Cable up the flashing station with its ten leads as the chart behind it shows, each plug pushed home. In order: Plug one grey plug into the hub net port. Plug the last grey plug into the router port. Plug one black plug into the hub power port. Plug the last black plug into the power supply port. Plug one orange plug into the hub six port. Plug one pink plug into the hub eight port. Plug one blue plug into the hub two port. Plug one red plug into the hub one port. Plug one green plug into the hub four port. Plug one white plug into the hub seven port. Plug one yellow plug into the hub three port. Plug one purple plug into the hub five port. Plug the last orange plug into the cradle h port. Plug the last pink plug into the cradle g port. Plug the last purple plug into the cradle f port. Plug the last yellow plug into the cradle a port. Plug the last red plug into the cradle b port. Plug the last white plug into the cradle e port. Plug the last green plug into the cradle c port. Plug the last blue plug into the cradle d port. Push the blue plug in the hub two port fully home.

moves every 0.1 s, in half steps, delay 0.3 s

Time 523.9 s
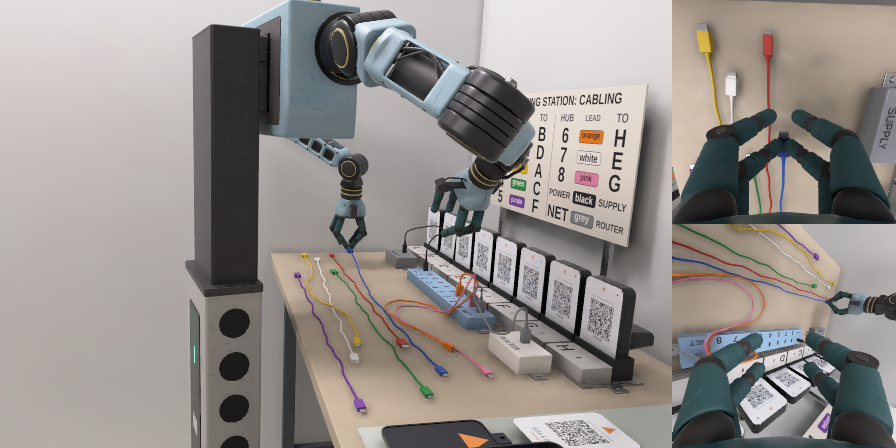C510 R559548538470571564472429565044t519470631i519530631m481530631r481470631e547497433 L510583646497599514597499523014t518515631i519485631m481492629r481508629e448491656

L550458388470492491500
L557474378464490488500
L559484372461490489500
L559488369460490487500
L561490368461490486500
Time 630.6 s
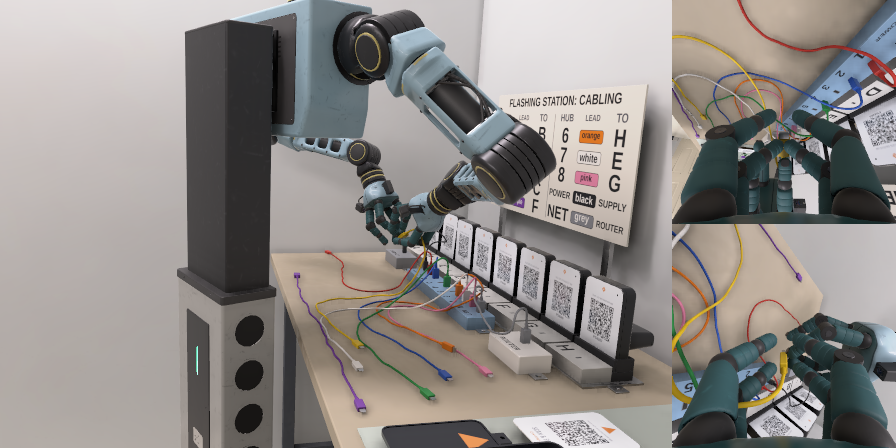C510 R538562568453561564464421549014t519486631i519516631m481517631r481485631e565513458 L536565580534582454581500559015t518516631i519484631m481492629r481508629e452503643

Rt500505500i500495500m500496500r500501500
Rt500505500i500495500m500496500
Rt500505500i500495500m500501500
Rt500505500i500495500
Rt500505500i500494500
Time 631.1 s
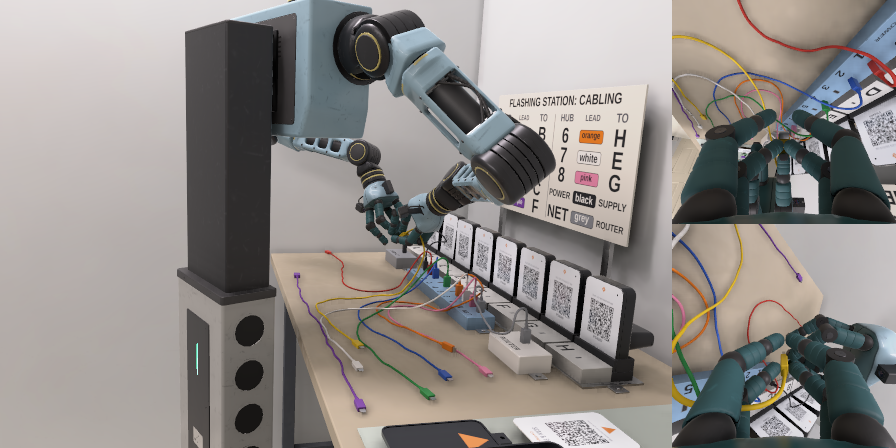C510 R538562568453561564464421549000t519494631i519509631m481512631r481489632e564513458 L536565580534582454581500559015t518516631i519484631m481492629r481508629e452503643

Ri500493499
Rt500504498i500495498m500499500r500503499
Rt500511494i500484492m500487495r500514494
Rt500521487i500470481m500473486r500528485
Rt500528480i500459468m500463475r500538473
Rt500529479i500458465m500463472r500539470
Rm500463472
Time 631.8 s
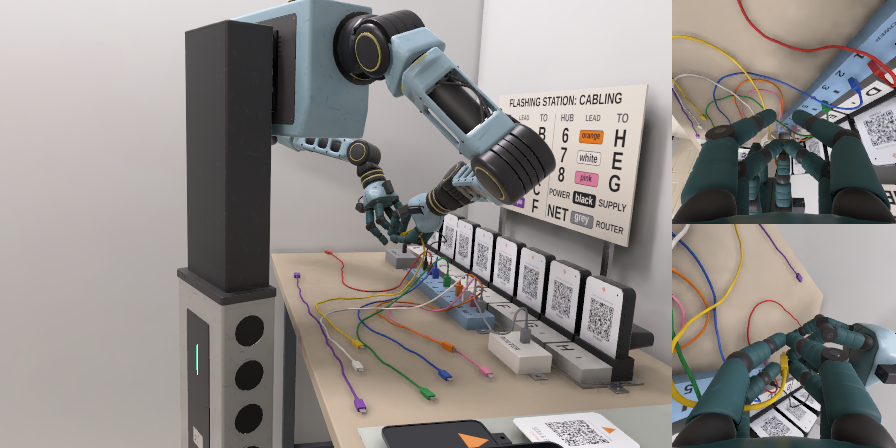C510 R538562568453561564464421549000t519496632i519508633m481511631r481489631e564513458 L536565580534582454581500559015t518516631i519484631m481492629r481508629e452503643

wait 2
Lm500508496r500492496
Lm500501500r500501500
Lt500502500i500498500m500498500r500502500
Lt500505500i500495500m500495500r500505500
Lt500511500i500489500m500485501r500515501
Li500490500m500479502r500520502
Lm500485502r500515502
Lr500508501
hold
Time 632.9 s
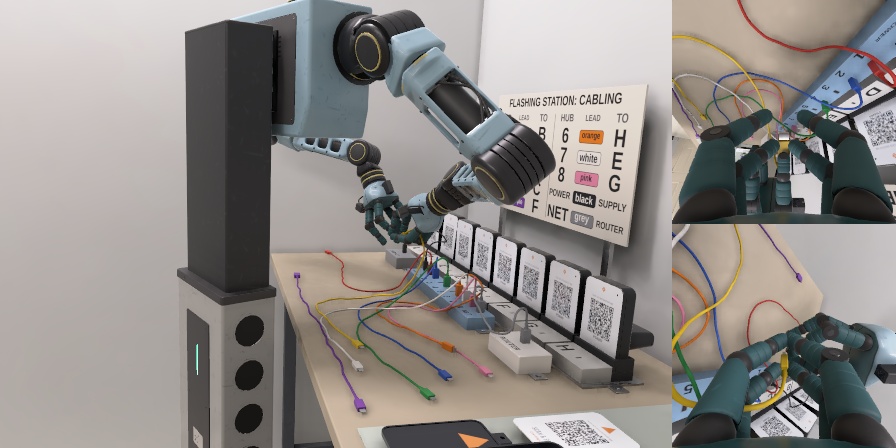C510 R538562569453561564464421549000t519498631i519507633m481509630r481491631e564513458 L536565580534582454581500559029t518523631i519478631m481484629r481516629e452503643

Li500499500
L496496502
L492492506
L486486515
L480478525
R499498499497502500500 L479480537
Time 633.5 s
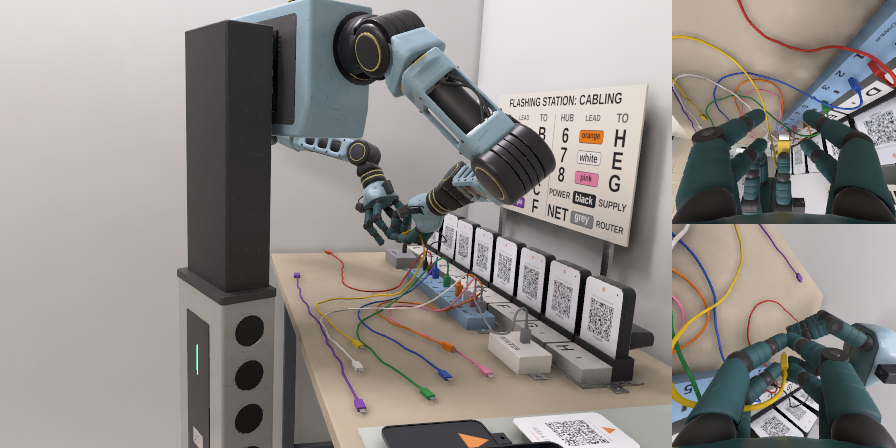C510 R538562568453561564464421549000t519498631i519507633m481509630r481491631e564513458 L535565580534582454581500559038t518527631i519473631m481473631r481527631e452503643

R501498501491504497500 L483486553501498501500
R507498507483508492500 L497504571503496503500
R515498514471512487500 L511524590506492505500
R520498519464518483500 L525542602507490507500
R522498521458520480500 L532552612507488507500
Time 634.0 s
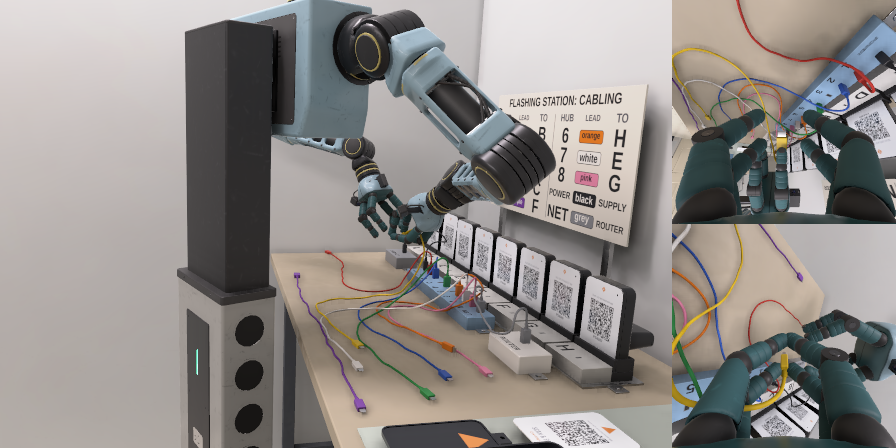C510 R538562569454563563464422552000t519498631i519507633m481509630r481491631e565513459 L532562587534582455580500560038t518527631i519473631m481473631r481527631e447499645

R525498520457522479500 L530548605509488505500
R525498520457522479500 L524540586507490504500
R525498520457522479500 L516526559
R522498521457522479500 L508514529504496501500
R523496522457520479500t500523485i500464473m500469480r500533478 L503504511
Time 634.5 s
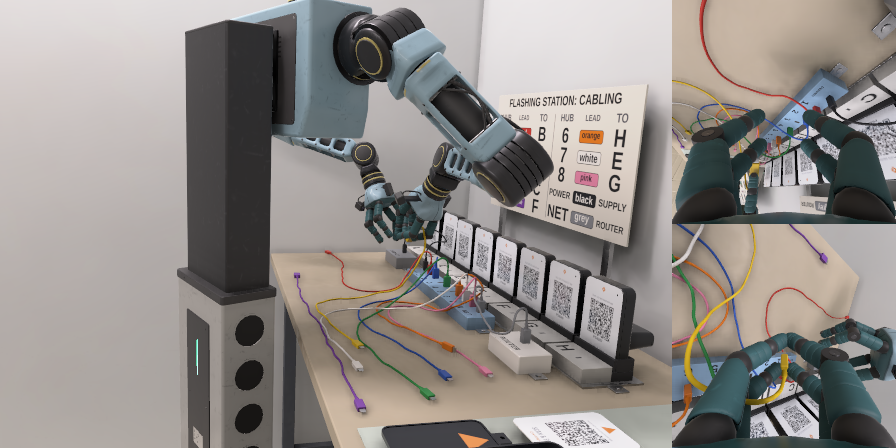C510 R543562572469582548464443573000t519498631i519507633m481509630r481491631e567515468 L538570608533586460576501565038t518527631i519473631m481473631r481527631e448498645

R523498522457520479500t500517490i500472482m500477487r500525486
R523498522457520479500t500510494i500481489m500485493r500517492
R522500521457520479500t500504497i500491495m500495498r500507497
R523512519461520480500t500502498i500494496m500497499r500505498
R525534515467516483500t500502498i500495497
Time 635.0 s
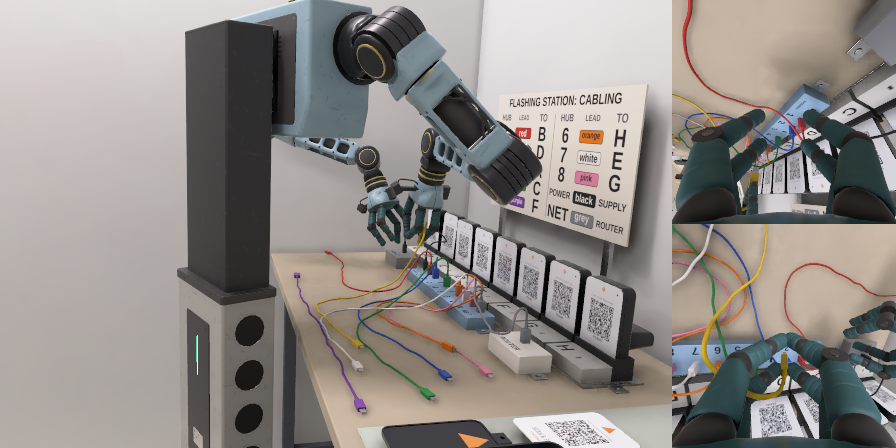C510 R548563576487596525470472591000t519498631i519508633m481510630r481491631e569517485 L539573614533587463575500567038t518527631i519473631m481473631r481527631e450499645

R526560510477512489500t500513493i500479488m500481491r500520490
R526582508487506493500t500523485i500466475m500468479r500533478
R526584505t500527481i500460467m500462472r500539470
R524570503t500527481i500460467
R520548502t500526482
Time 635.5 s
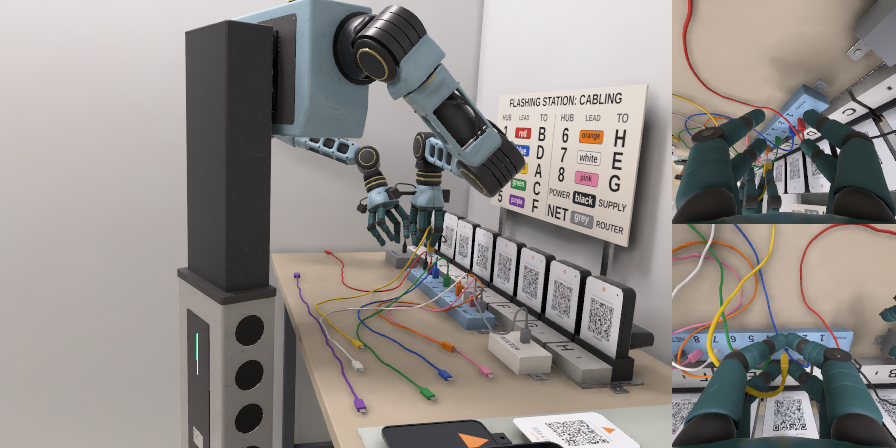C510 R554569579499600501479498598000t519497630i519508631m481510630r481491631e568516502 L539573614533587463575500567038t518527631i519473631m481473631r481527631e450499645

R514530500t500526482i500459467
R508516500i500460467
R504508498t500520487i500466476m500469480r500532478
Rt500525482i500460467m500463472r500538470
Rt500526482
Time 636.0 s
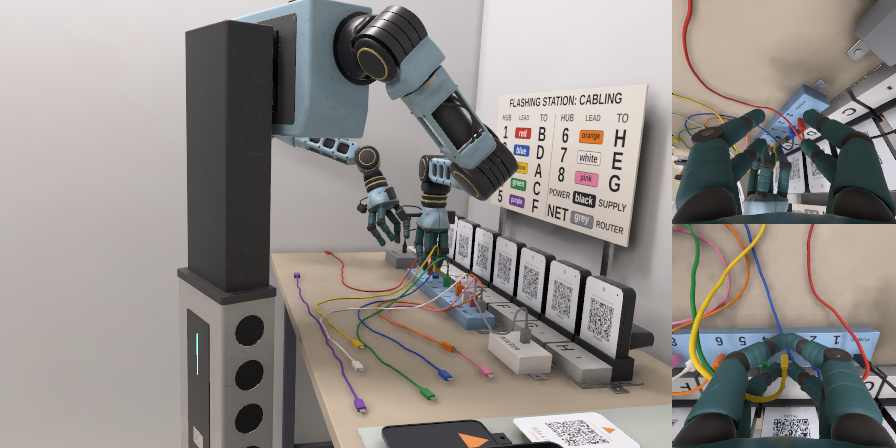C510 R558581580500600500480500598000t519498629i519507631m481510630r481491631e566518504 L539573614533587463575500567038t518527631i519473631m481473631r481527631e450499645

hold
Ri500459467
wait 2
Rt500527482
Ri500458467
hold
L501498496
hold
Ri500457466
hold
L499500499
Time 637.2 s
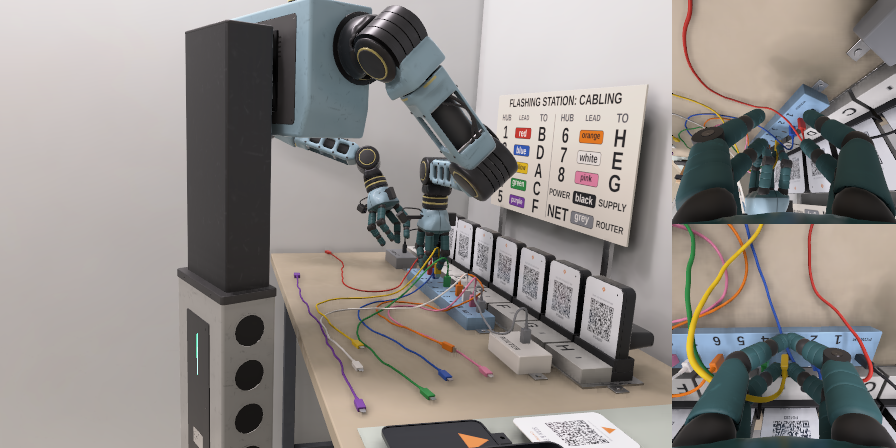C510 R558582580500600500480500598000t519499630i519508632m481510630r481491631e565518504 L539573614533587463575500567038t518527631i519473631m481473631r481527631e450499645

hold
R500498500
R500494503499500501500
R499490507
R498484514496500502500
R496480516496500502500
R498480517496498502500
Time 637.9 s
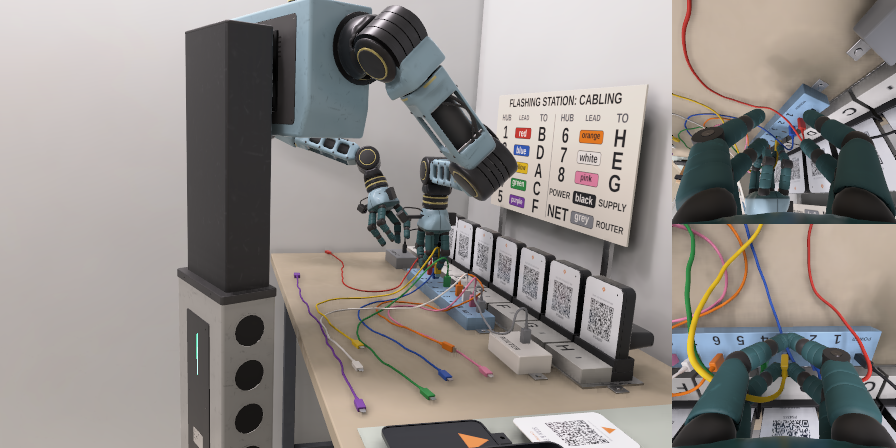C510 R558581581500600500480500598000t519499630i519508632m481510630r481491631e565518505 L539573613533587463575500567038t518527631i519473631m481473631r481527631e450499645

R498482514497498503500
hold
R499494504
R500498500500500500500
hold
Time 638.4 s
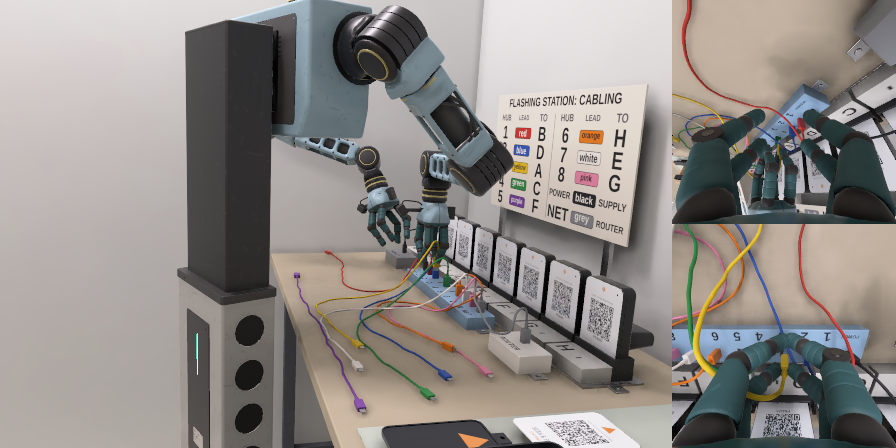C510 R558578584498600497479502598000t519499630i519508632m481510630r481491631e565517509 L539573614533587463575500567038t518527631i519473631m481473631r481527631e450499645

hold
R499500499
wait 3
R500502497
R503502497
R504506496
R505508494
R505510494
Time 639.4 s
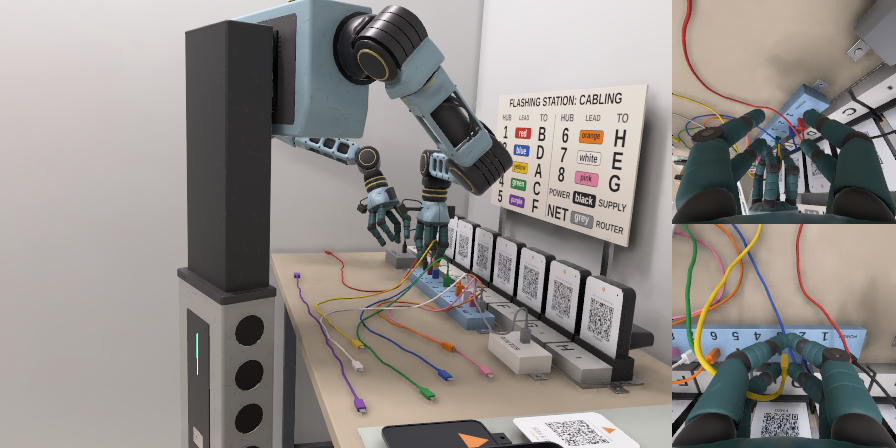C510 R558578585498600497479503598000t519499630i519508632m481510630r481491631e565516510 L539573614533587463575500567038t518527631i519473631m481473631r481527631e450499645

R505510494
R507510496
R507510496
R507510496
R505512494500502500500
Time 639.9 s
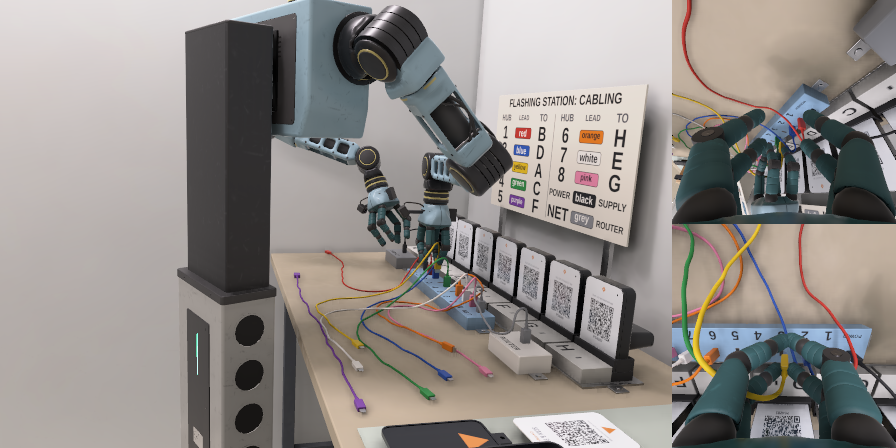C510 R559580584498600497479503598000t519499630i519508632m481510630r481491631e565517509 L539573613533587463575500567038t518527631i519473631m481473631r481527631e450499645

R505512494
R505512494
R504510496
R504510496
R501510496
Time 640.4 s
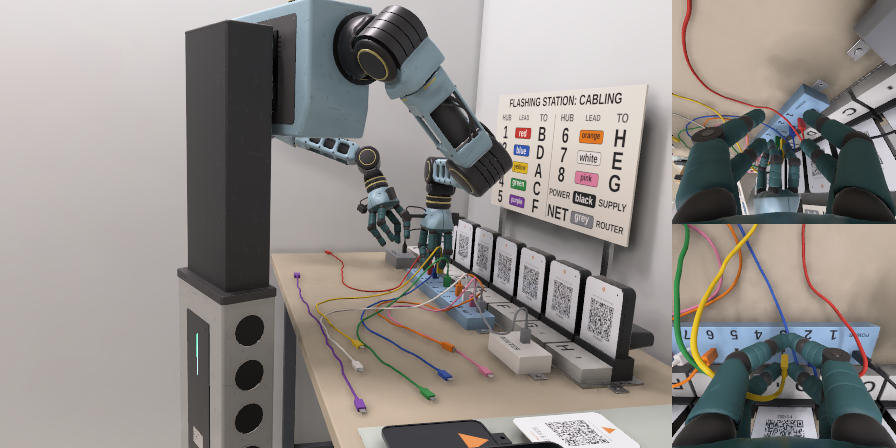C510 R560582583498600497480503598000t519499630i519508632m481510630r481491631e565517509 L539573614533587463575500567038t518527631i519473631m481473631r481527631e450499645

R500510497
R500510497
R500510497
R500508497
R499506499
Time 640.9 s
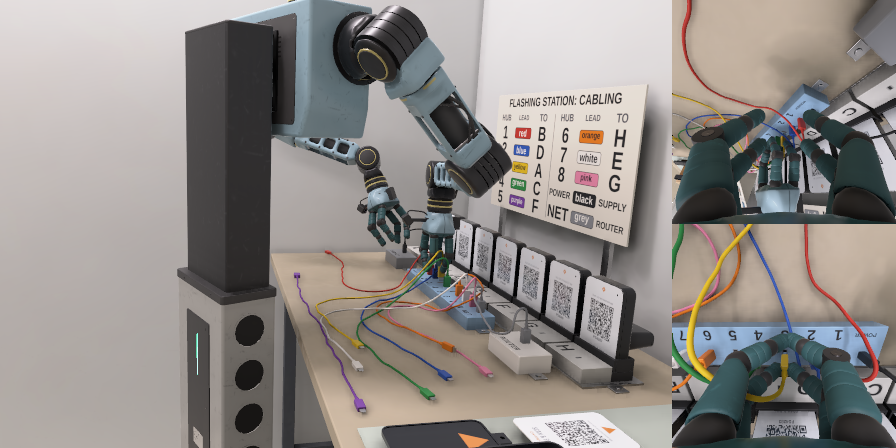C510 R561584583498600497480503598000t519499630i519508632m481510630r481491631e564517509 L539573614533587463575500567038t518527631i519473631m481473631r481527631e450499645

hold
hold
hold
R500504497
R500506497
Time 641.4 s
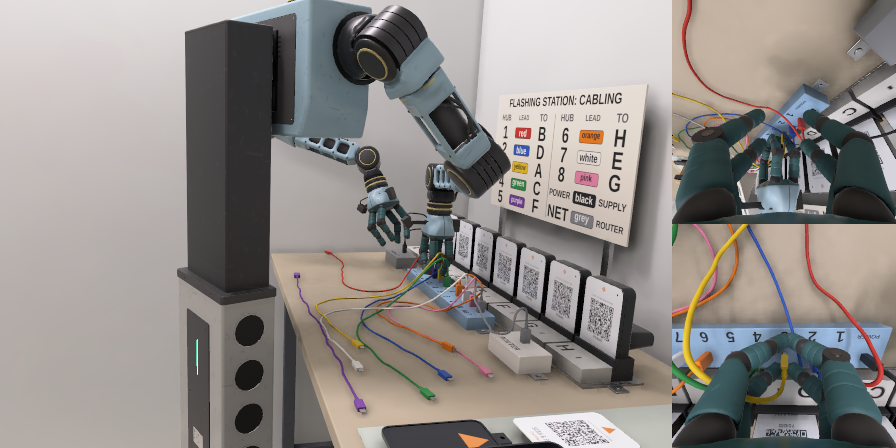C510 R561586583498600497480502598000t519499630i519508632m481510630r481491631e564518509 L539573613533587463575500567038t518527631i519473631m481473631r481527631e450499645

R500508497
R500512497
R500514497
R500518497
R500520497
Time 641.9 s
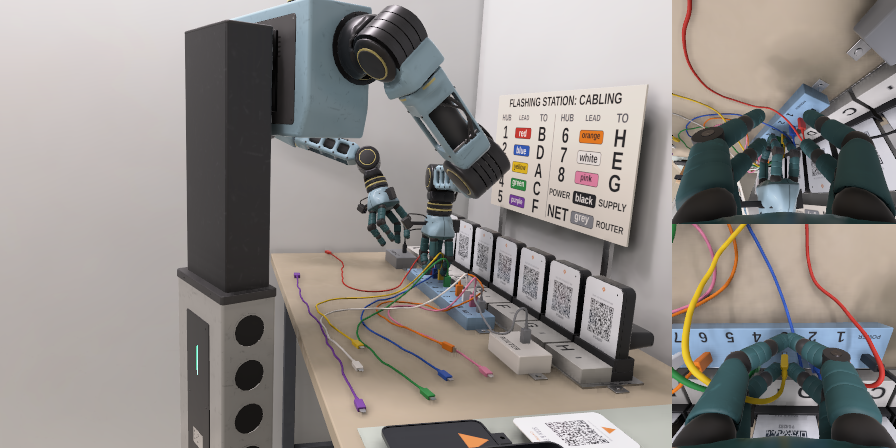C510 R561586583498600497480502598000t519499630i519508632m481510630r481491631e564518509 L539573613533587463575500567038t518527631i519473631m481473631r481527631e450499645

R500522497
R500524497
R500520497
hold
R500518497m500464473
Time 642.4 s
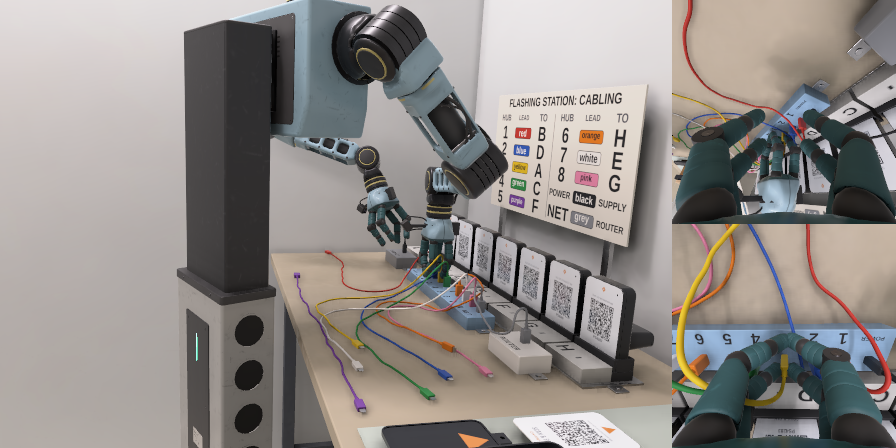C510 R561588583499600497480502598000t519499630i519508632m481509630r481491631e563518510 L539573613533587463575500567038t518527631i519473631m481473631r481527631e450499645

hold
R500518497497498503500
Rr500538471
hold
hold
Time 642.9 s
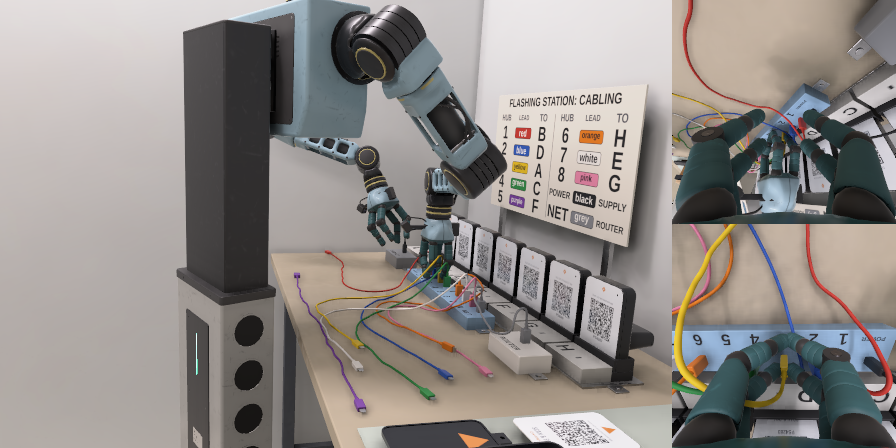C510 R561588583499600498480502598000t519499630i519508632m481509629r481491630e563518510 L539573613533587463575500567038t518527631i519473631m481473631r481527631e450499645

hold
hold
hold
hold
hold
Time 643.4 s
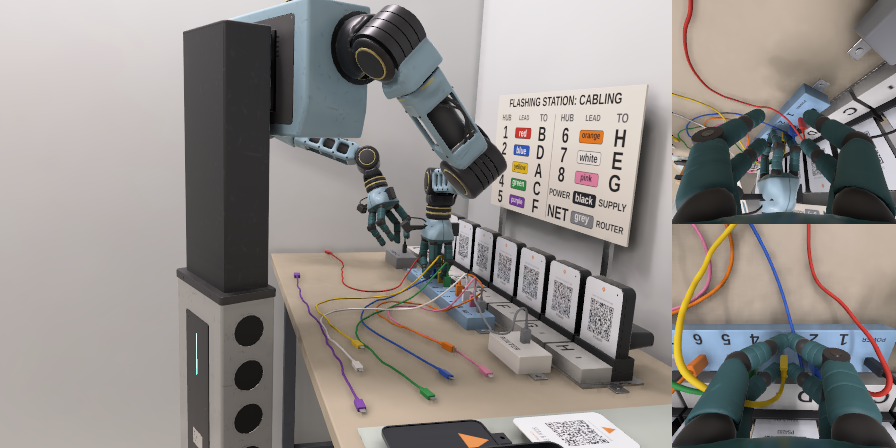C510 R561588583499600497479503598000t519499630i519508632m481509629r481491630e563518510 L539573613533587463575500567038t518527631i519473631m481473631r481527631e450499645

hold
hold
hold
hold
hold
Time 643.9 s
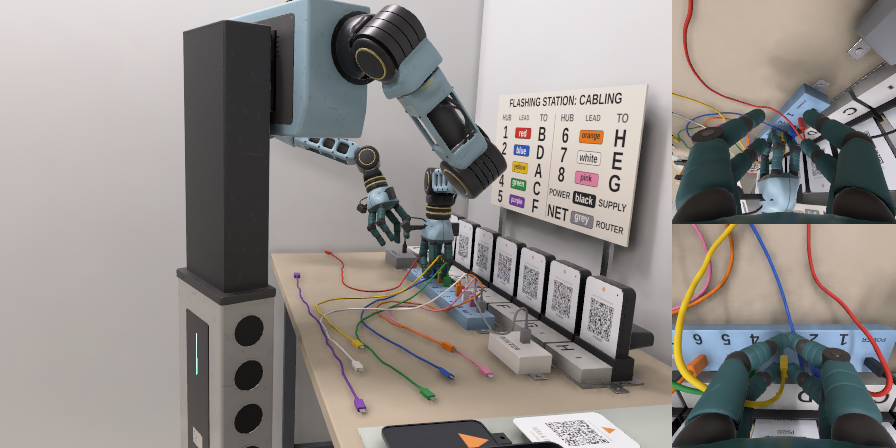C510 R561588583499600497479503598000t519499630i519508632m481509629r481491630e563518510 L539573613533587463575500567038t518527631i519473631m481473631r481527631e450499645

hold
hold
hold
R500510497t500525483i500459467m500465475r500537472 L496482504
R500504497t500515491i500470481m500475486r500527484 L489464509
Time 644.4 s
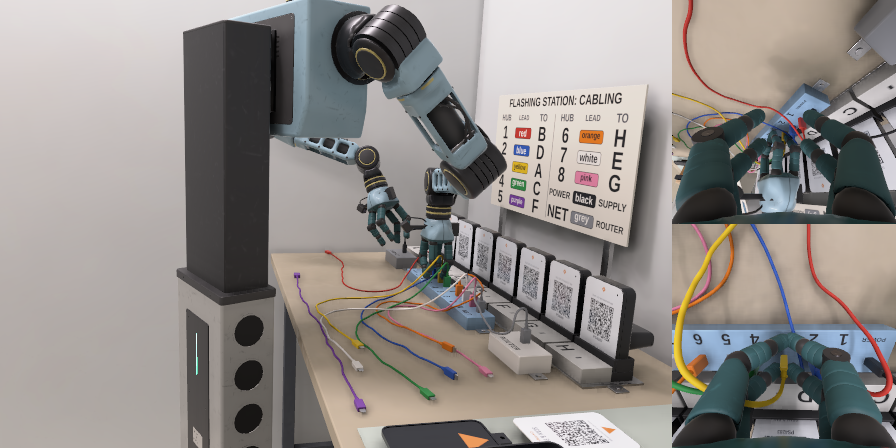C510 R561588583499600497479503598000t519499630i519508632m481509629r481491630e563518510 L539573613533587463575500567038t518527631i519473631m481473631r481527631e450499645

Rt500497498i500493494m500494497r500507496 L474448514503504503500
R500504497t500486501i500507499m500506501r500494500 L455444516509508505500
Rt500487501m500507501r500494500 L431466509517514511500
Ri500508501m500508502r500494501 L409494500526520513500
Rm500507502r500495501 L395518492530526517500
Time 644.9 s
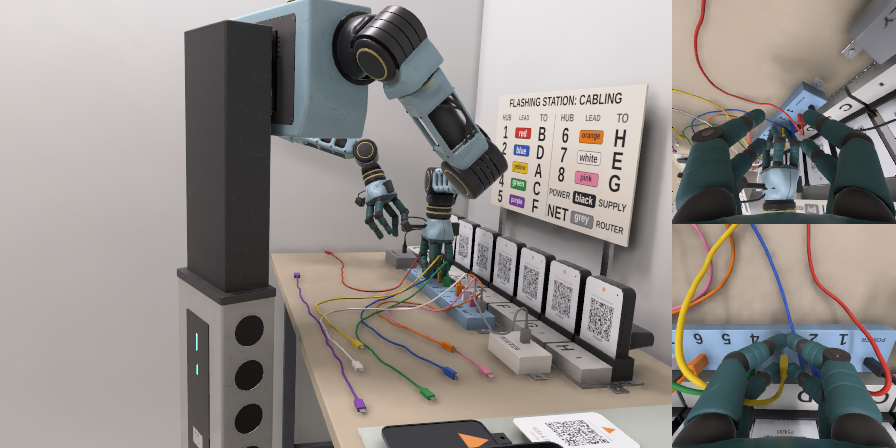C510 R561588583499600497479503598000t519496630i519507631m481509630r481489630e563518510 L537568615533587464575499566038t518527631i519473631m481473631r481527631e448497646

L388530488535528519500
Rm500505502 L385534488535528519500
L384532490536528520500
R500496497m500503501r500498501 L380526494535530521500
R499488499 L377518497535530521500
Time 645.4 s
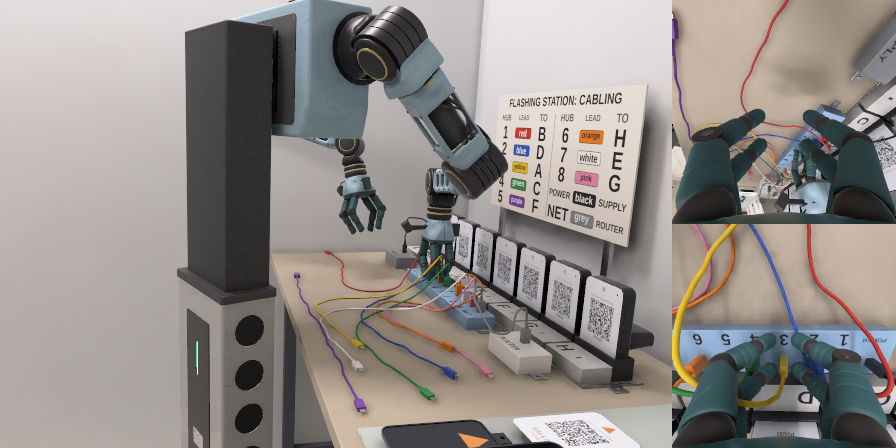C510 R561588583498600497479503598015t519484631i519515631m481516631r481484631e563518510 L518568616520595477584495554038t518527631i519473631m481473631r481527631e438491647

R499470499m500501500 L375514498536528520500
R497452497r500499500 L375516498536528520500
R493428496r500501500e524482495 L382528497535526519500
R489410495m500501500 L394542496530524517500
R483394492501500501500m500499500r500502500 L419552493523518513500
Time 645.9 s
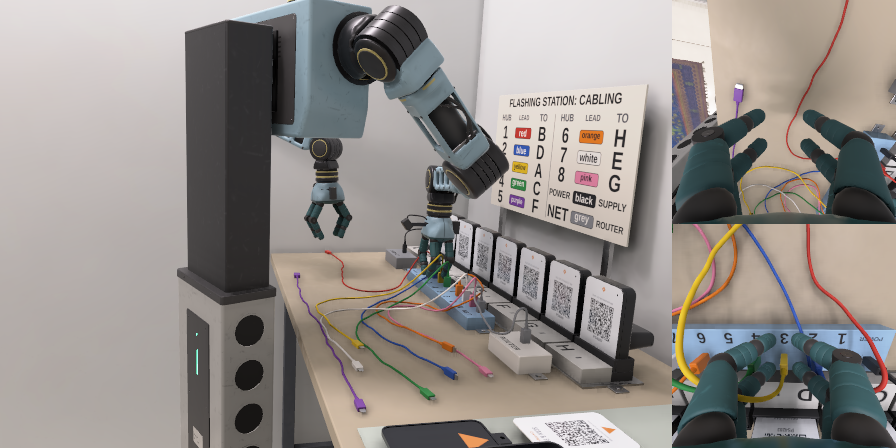C510 R561586583498600496479503598015t519484631i519515631m481517632r481482632e563518510 L494573616505600499593496536038t518527631i519473631m481473631r481527631e428487645

R480388487506498503500m500498499 L447554489516512509500
R479400472513494507500 L473546485
R484422458520488511500 L488534486503504503500
R492446444530484515500m500499500 L497520489
R498462435536480517500 L500512492
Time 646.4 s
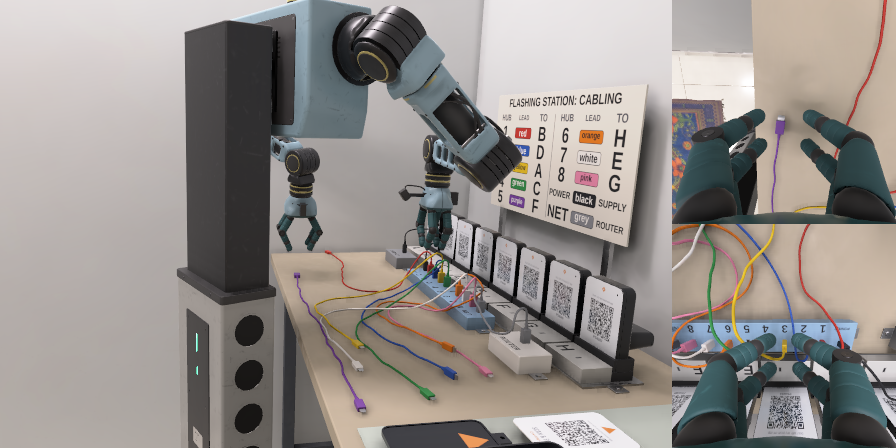C510 R558567582497600499479500598015t519484631i519516631m481517631r481484632e568514507 L476581616497599516598500522038t518527631i519473631m481473631r481527631e423487643

R499470431540478518500
R499472431542478520500
R499474431542478520500
R499474431543478518500
R499476431543478518500
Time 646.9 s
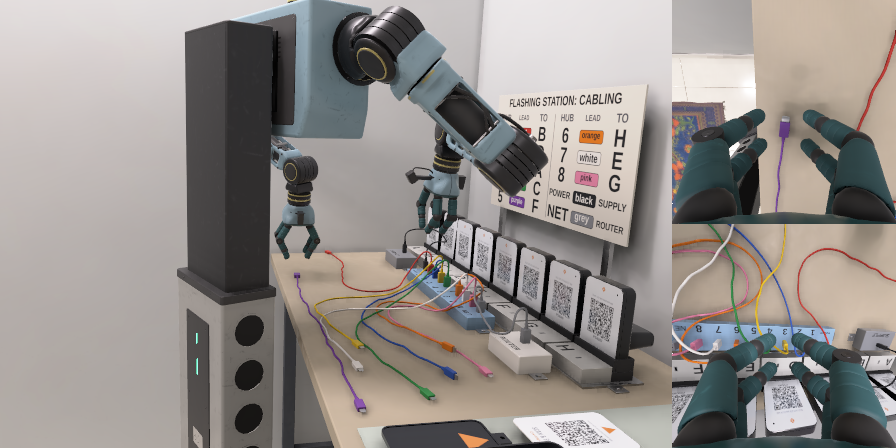C510 R557557572487597520469476592015t519484631i519516631m481516631r481484632e573514488 L476585615496599517598500521038t518527631i519473631m481473631r481527631e425490643

R499478431545476520500
R501478432543476521500
R501478435542478520500
R501480446534482516500
R501484458527488512500
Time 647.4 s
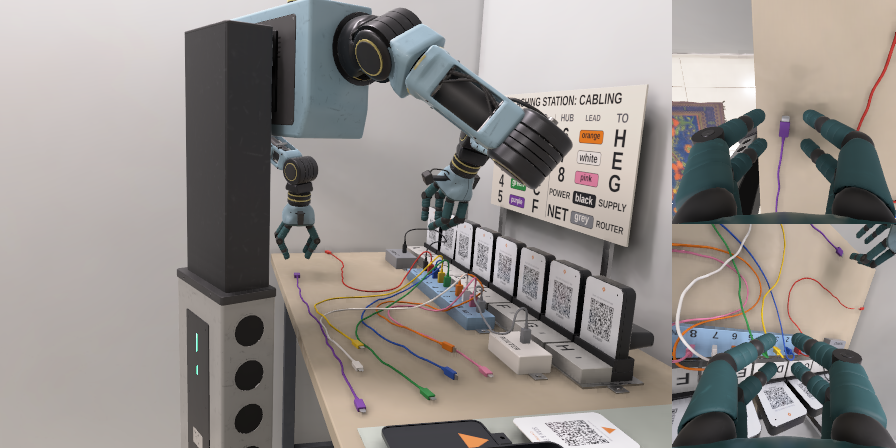C510 R556552559470585544460447575015t519484631i519516631m481516631r481484632e571508461 L476585615496599517598500521038t518527631i519473631m481473631r481527631e425490643

hold
hold
R498498496504498501500
hold
hold
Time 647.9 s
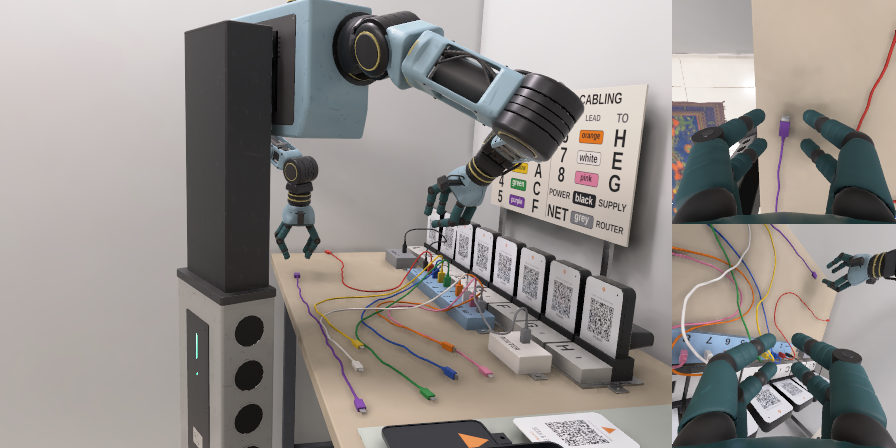C510 R556548550458571556459430559015t519484631i519516631m481516631r481484632e567496445 L476585614496599517598500521038t518527631i519473631m481473631r481527631e425490643

R499500499500500500500
L499502499t500488500i500512500m500511500r500489500
L499508501500504500500
L500518506500506500500t500497500i500502500m500502500r500498500
L500528508500512500500t500492497i500513496m500513496r500487496e511506502
L500534511501512499500t500498500i500503500m500503500r500497500
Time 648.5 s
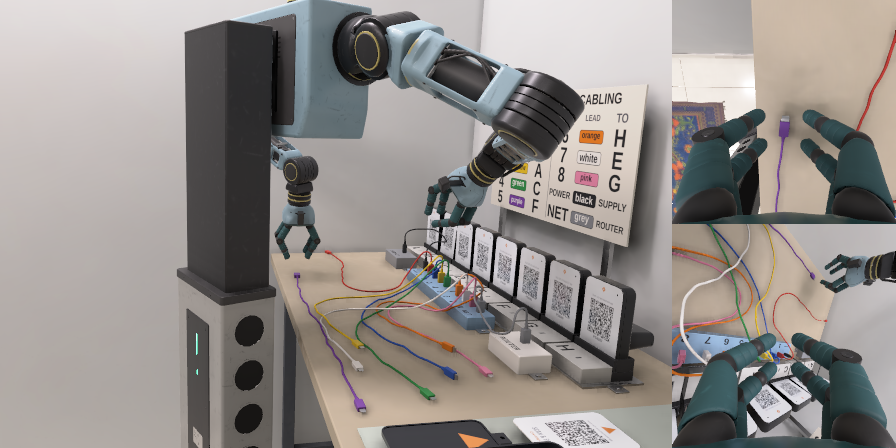C510 R556548550457570557459429557015t519484631i519516631m481516631r481484632e567496445 L476585614496599517598500521035t518525631i519474631m481474631r481526631e425491643

L500536511501512499500t500492498i500512497m500512497r500489497
L499534507501510499500t500486495i500520491m500520491r500481492
L500530503t500497499i500504499m500504499r500496499
L499524501t500506502i500492503m500492503r500507503
L499518499m500490504r500509504
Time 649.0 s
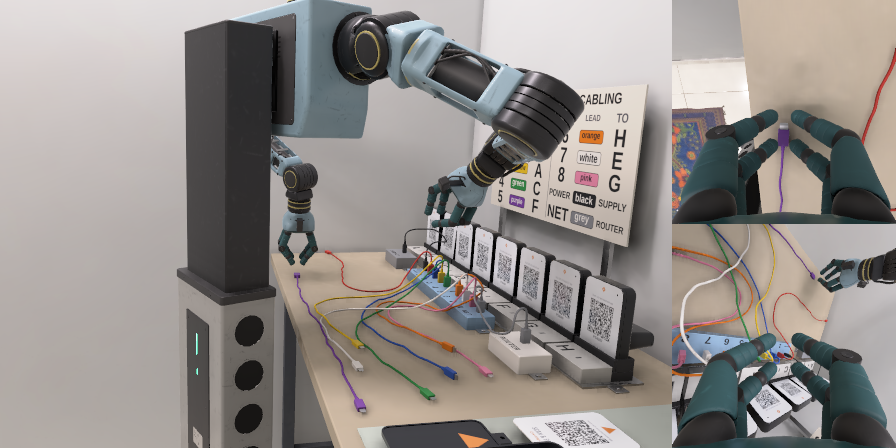C510 R556548550457570557459429558015t519484631i519516631m481516631r481484632e567496445 L476591616497598517599500515011t518514630i519487630m481486630r481514629e427492643

L499512499
hold
hold
hold
hold
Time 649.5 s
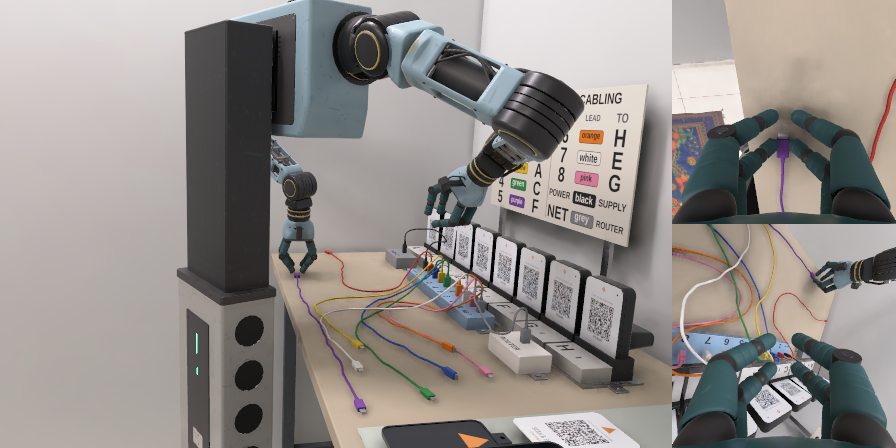C510 R556548550457570557459429558015t519484631i519516631m481516631r481484632e567496445 L476596617498598517599500512013t518515631i519486631m481486631r481514630e428495643

hold
L497500500
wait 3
Lm500507500r500491499
Lm500516493r500484493
hold
Lm500515493r500485493
Lm500515492r500485492
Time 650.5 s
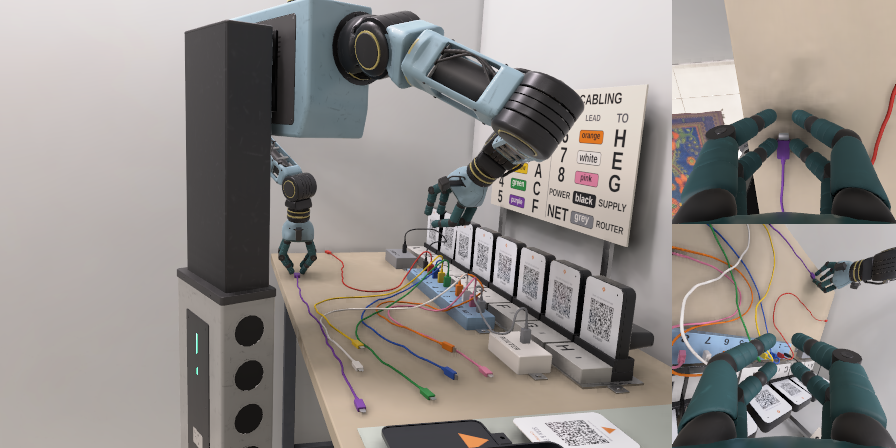C510 R556548550457570557459429558015t519484631i519516631m481516631r481484632e567496445 L476596617498598517599500512015t518516631i519485631m481486631r481513631e428495643

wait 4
Rt500488500i500512500m500512500r500488500 L500494500
Rt500486500i500515500m500514500r500486500 L500486500
Rm500513500 L504474496500498500500
Rt500494500 L512464490497498500500
Rr500497499 L536462476491494497500
L560462463484490493500
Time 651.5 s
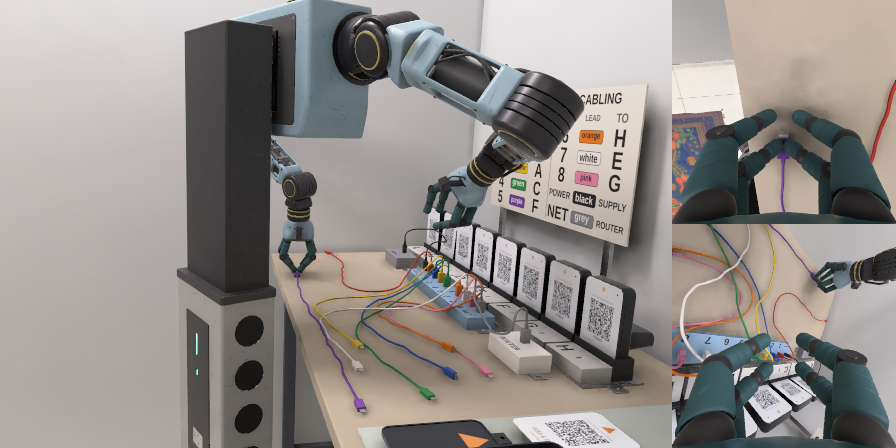C510 R556548550457570557459429558032t519476631i519523632m481523631r481477632e567496445 L476595617498598517599500512015t518516631i519485631m481492629r481507628e428494643

L582464451478486491500
L593464442476484491500
L600462440471482490500
L600460440470480488500
L597458440466478484500
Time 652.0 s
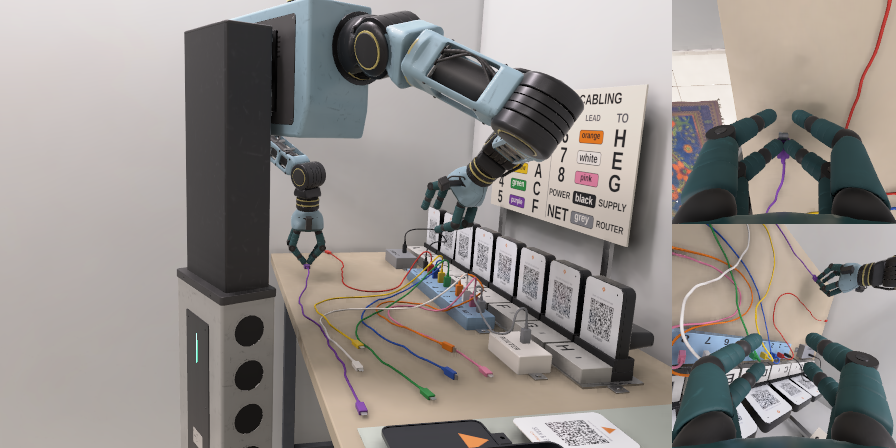C510 R556548550457570557459429558044t519470631i519530631m481530631r481470631e567496445 L484588612500599511599498517015t518516631i519485631m481492629r481507628e430494644

L596456442463476484500
L593454442460474484500
R497498500 L596452442458474483500
R486500509 L596452442458474483500
R471500522501500499500 L594454443460474482500
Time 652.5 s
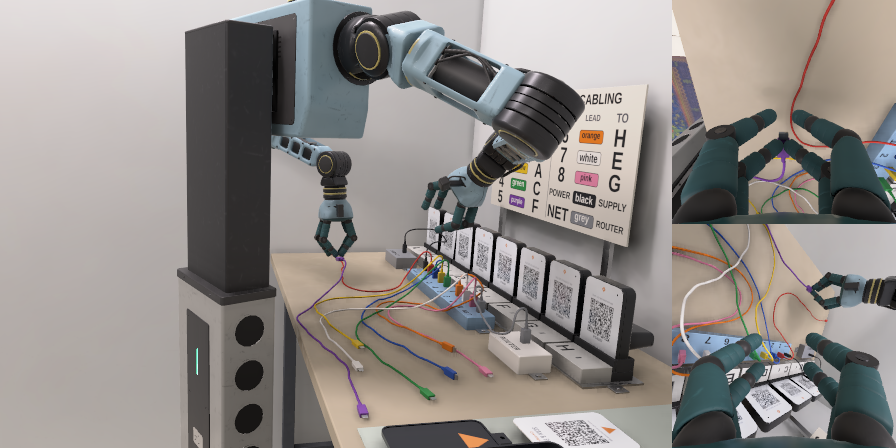C510 R556548550457570557459429558045t519470631i519530631m481530631r481470631e567496445 L504580599508599490595496531015t518516631i519485631m481492629r481507628e440498644

R453504541 L594454443460472482500
R441506554501500496500 L590456445461474483500e535520492
R445512556 L575462452466478484500e531514493
R459516549 L557472466473482488500
R477516536 L533482479
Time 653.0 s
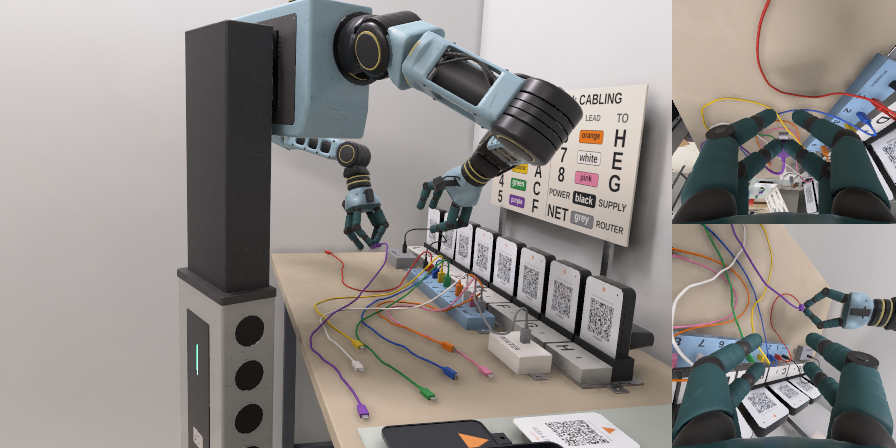C510 R553548553457570557459429557045t519470631i519530631m481530631r481470631e567499447 L524571587522591466587497549015t518516631i519485631m481492629r481507628e447502643

R488514524
hold
hold
hold
hold
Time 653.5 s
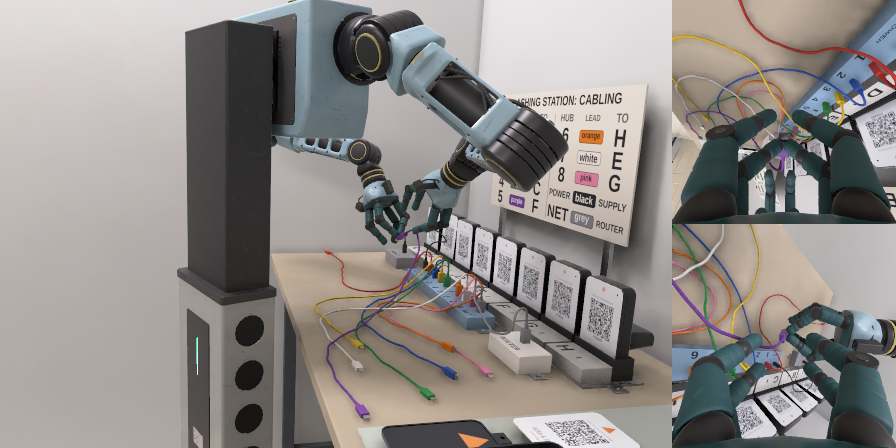C510 R546551563458571557458429557045t519470631i519531631m481530631r481470631e567508455 L535565580533583454581501559015t518516631i519485631m481492629r481507628e452504642

hold
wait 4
R494506503503502503500t500505500i500495500m500495500r500504500
R490516510507502504500r500505500
R484528518512502508500t500505500i500494500m500495500
R478540521515502511500t500505500i500494500m500495500r500505500
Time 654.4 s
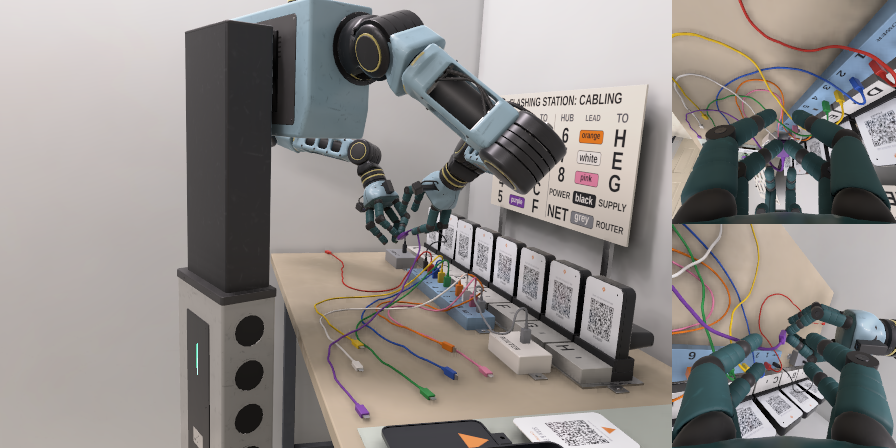C510 R546552563458571557458429557045t519470631i519530631m481530631r481470631e567509455 L535565580533582454581500559015t518516631i519485631m481492629r481507628e452504642

R474542522516502512500t500505500i500494500m500494500r500505500
R474540519515502511500t500505500i500494500
R472530512t500505500i500494500m500495500r500504500
R473520505t500505500i500494500m500494500r500504500
R476512502t500505500i500494500r500504500
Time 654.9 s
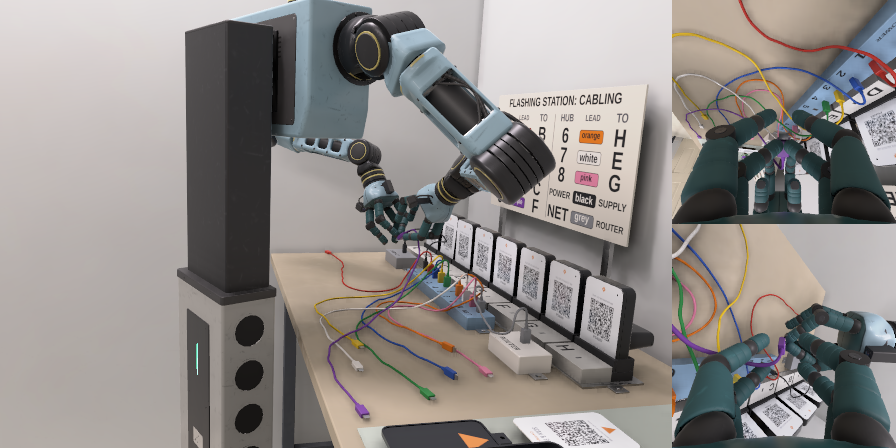C510 R542558567455563563464422551028t519478631i519522631m481522631r481477631e564513456 L535565580533582454581500559015t518516631i519485631m481492629r481507628e452504642

R482506499t500505500i500494500m500495500r500504500
R489504498t500505500i500494500m500494500r500504500
Rt500505500i500494500r500504500
Rt500505500i500494500m500494500r500504500
Rt500505500i500494500m500494500r500504500
